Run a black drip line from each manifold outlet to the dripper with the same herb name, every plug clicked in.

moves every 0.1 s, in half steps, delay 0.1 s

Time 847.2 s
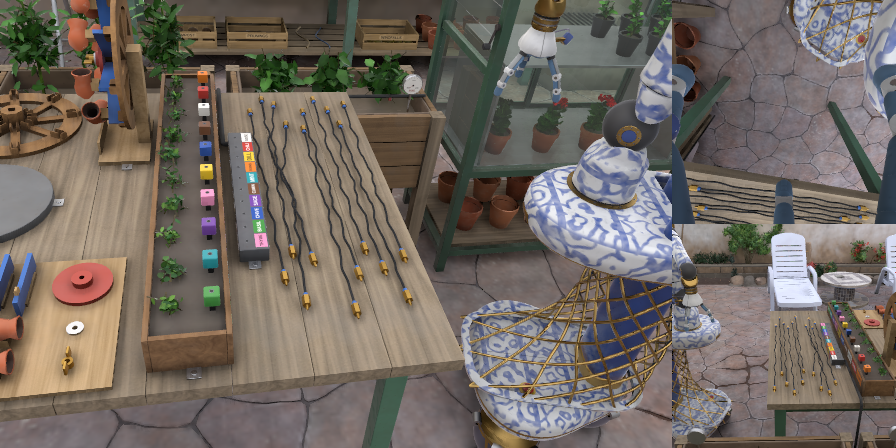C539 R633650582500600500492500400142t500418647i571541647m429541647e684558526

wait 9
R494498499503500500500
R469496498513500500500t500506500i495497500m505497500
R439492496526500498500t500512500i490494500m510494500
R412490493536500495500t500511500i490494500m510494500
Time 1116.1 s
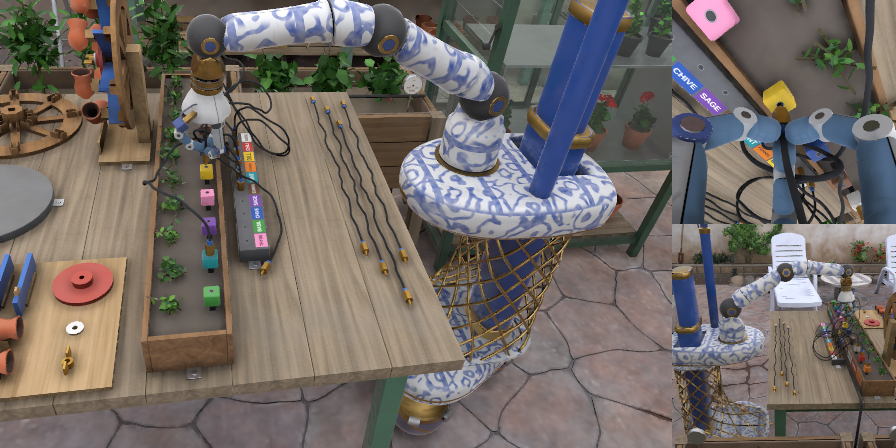C539 R450663502492599507438489578005t500488632i508505631m492505631e532600521

R500504500
R500506500
R500506500
R500506500
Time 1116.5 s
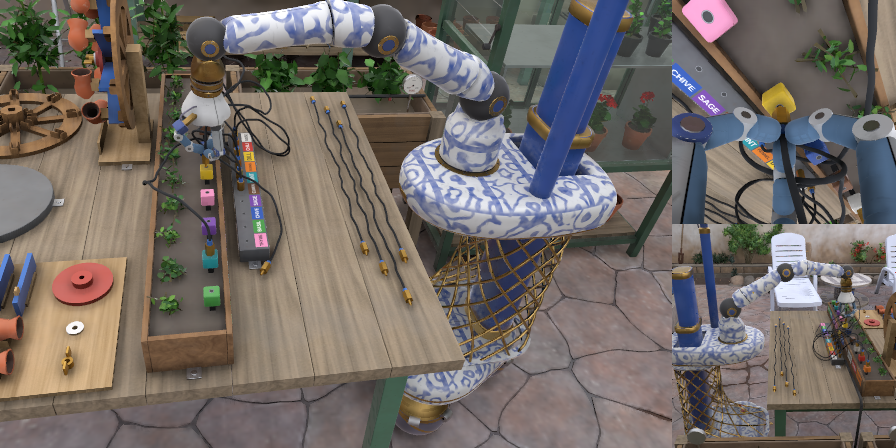C539 R450664502492599507438489578005t500488632i508505631m492505631e532600521

R500504500
R500506500
R500508500
R500498500
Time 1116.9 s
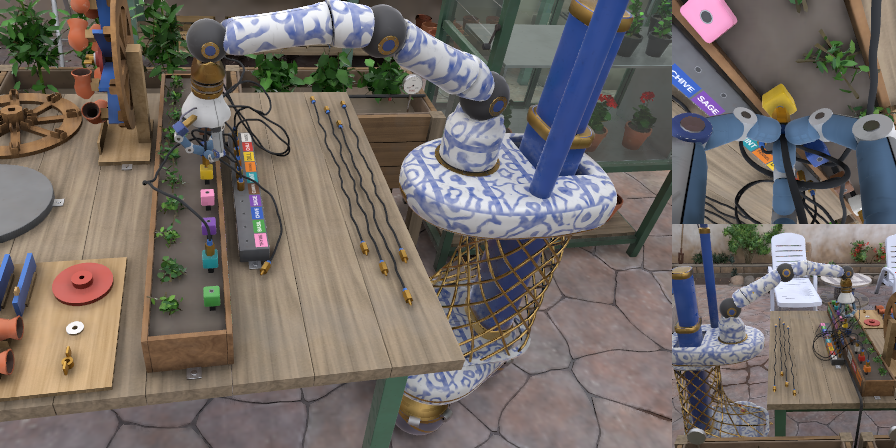C539 R450665502492599507438489578005t500488632i508505631m492505631e532600521

hold
hold
hold
hold
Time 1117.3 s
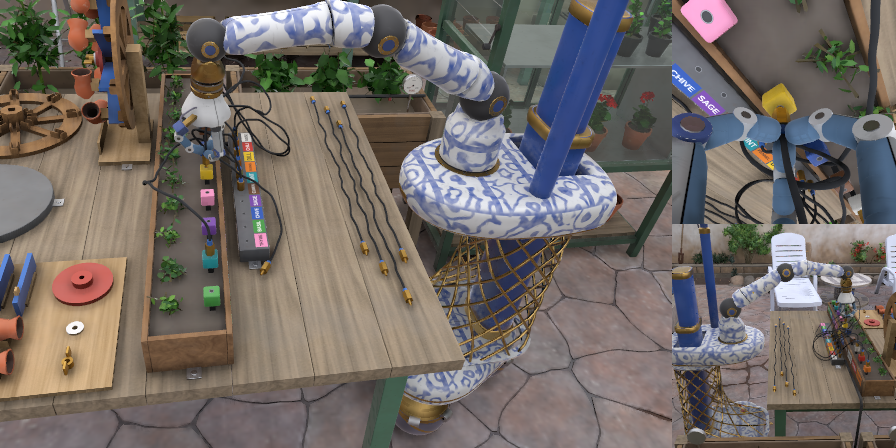C539 R450665502492599507438489578005t500488632i508505631m492505631e532600521

hold
R500508500t500510493i488493490m512493490
R500514500t500518486i479488480m520488480
R500520500t500523480i473484469m527484470
R500524500m527484469
R500526500
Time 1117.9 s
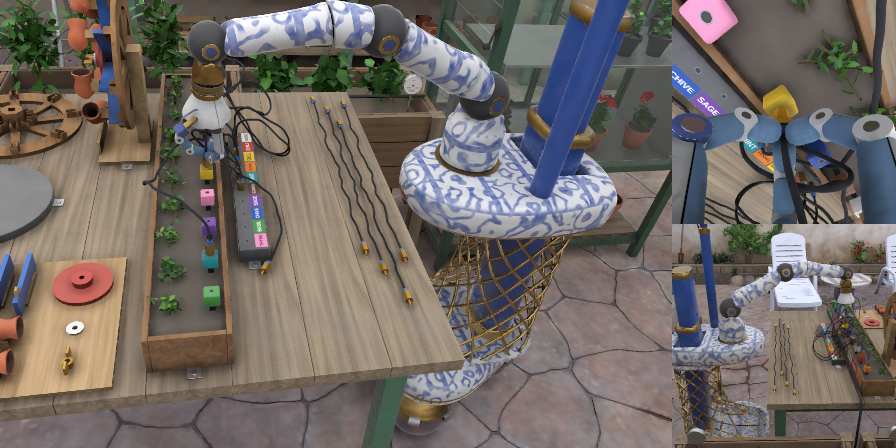C539 R450666502492599507438489578005t500489632i508506631m491505631e532600520

R499532498
R497538500t500523480
R499536498
R502536499
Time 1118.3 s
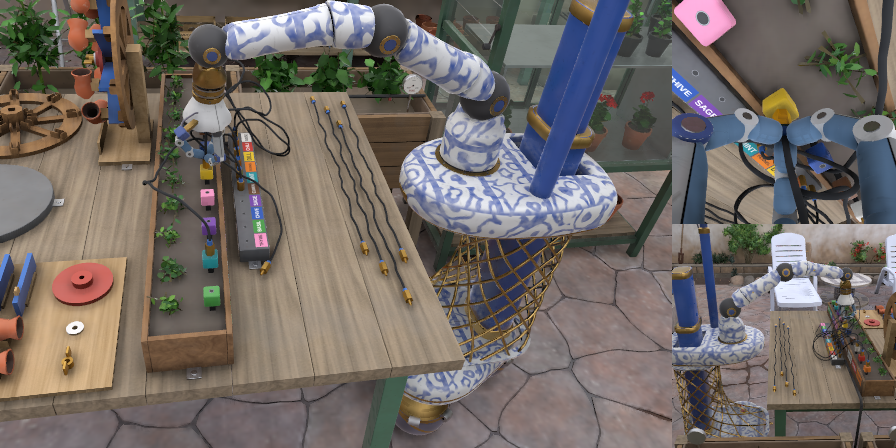C539 R450667502491599507438489578005t500490631i509507631m491506631e532600520

hold
hold
R500516500t500521482i473482470
R500502500t500515488i479486480m521487479
